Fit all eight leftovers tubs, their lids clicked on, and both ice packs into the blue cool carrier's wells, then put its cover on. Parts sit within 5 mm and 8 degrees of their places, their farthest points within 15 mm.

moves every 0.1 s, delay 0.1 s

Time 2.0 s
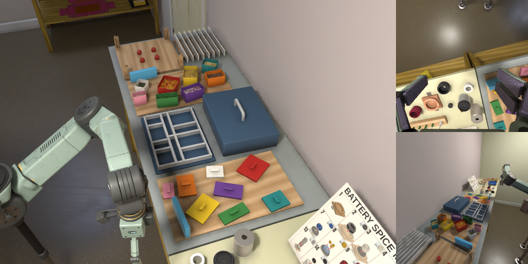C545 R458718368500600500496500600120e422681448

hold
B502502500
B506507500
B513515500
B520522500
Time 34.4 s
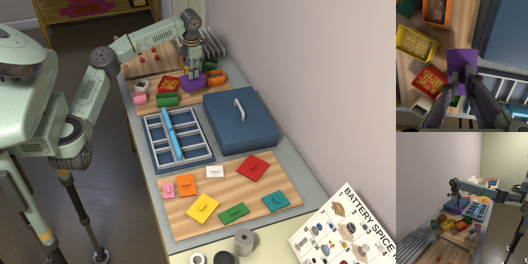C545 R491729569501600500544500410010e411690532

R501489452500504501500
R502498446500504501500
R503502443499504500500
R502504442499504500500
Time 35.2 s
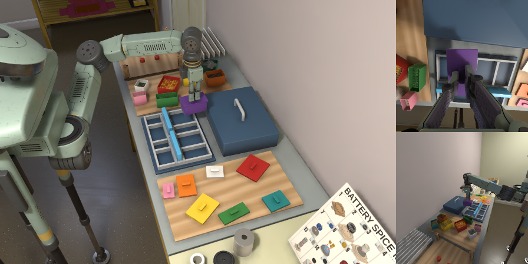C545 R493728524501600501534501406010e404684531

R503504443499504500500
R502505443499504500500
R502505444499503501500e516498497
R502505451499502500500e520509501
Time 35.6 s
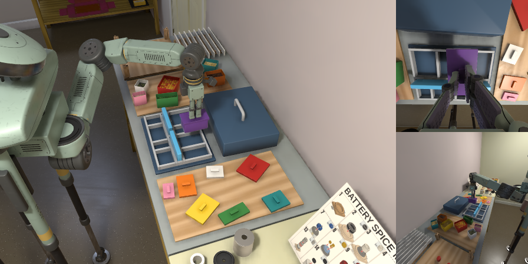C545 R493730501500600501529501404010e408682529

R502505461499502500500e519513502
R501505472e514509501
R501504482
R501502491
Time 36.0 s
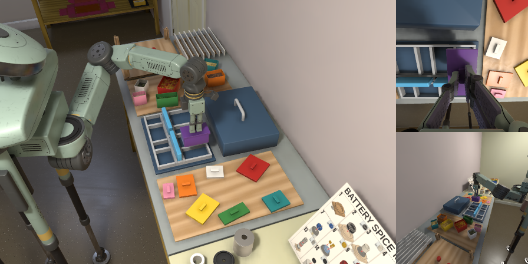C545 R494732488500600500527500404010e414685529

hold
R500500500
hold
R500501500
R500507500
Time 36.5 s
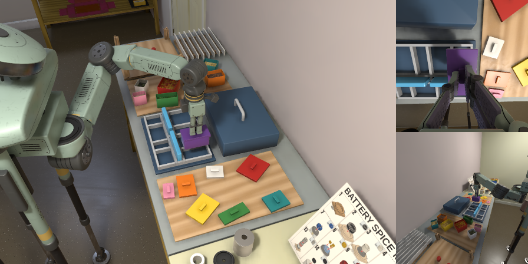C545 R494733488500600500527500404010e415685529

R500514500
R500521500500500499500
R500525500
R500522500
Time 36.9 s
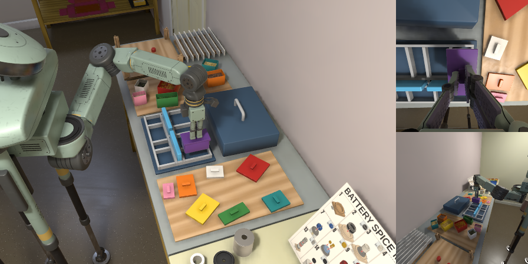C545 R494741488501600500527500404010e414689531

R500517500
R500514500
R499513500
R499512500
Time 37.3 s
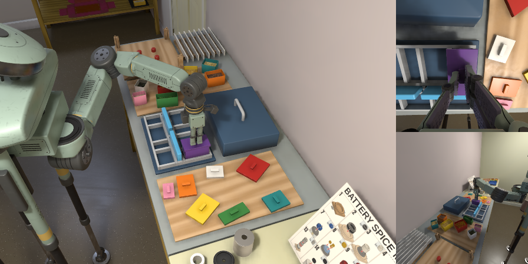C545 R494747488501600500527500404010e414691532

R500510500
R500506500
hold
R500501500
hold
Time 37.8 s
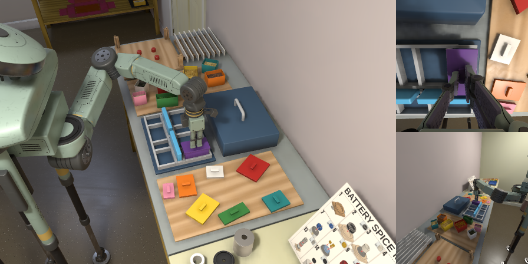C545 R494750488501600500527500404010e414692532

R500501500500500500522
hold
hold
hold
hold
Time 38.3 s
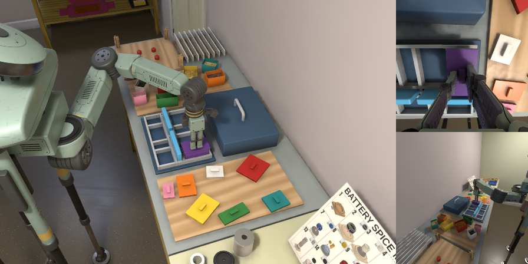C545 R494750488501600500527500404022e414693532

hold
hold
hold
R500494500
R501488499500501500500
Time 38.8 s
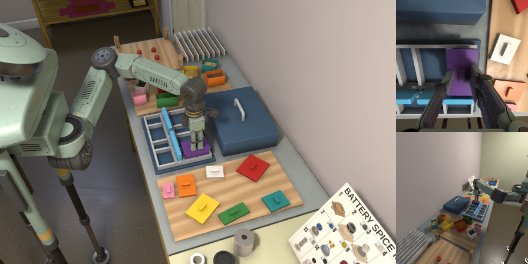C545 R494749488501600500527500404033e414692532

R505484494500502500500
R510484488500504500500
R517491479500507500500
R523500472500510500500
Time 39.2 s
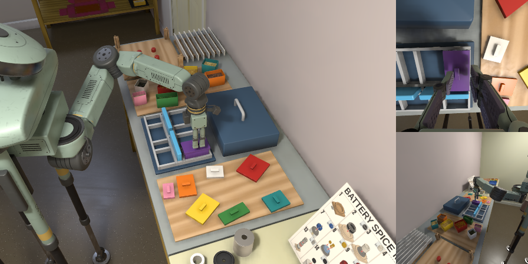C545 R498743483501600500522500402033e420690530

R527509467500511501500
R528514465500511501500
R525517469500511500500
R519518476500508499500
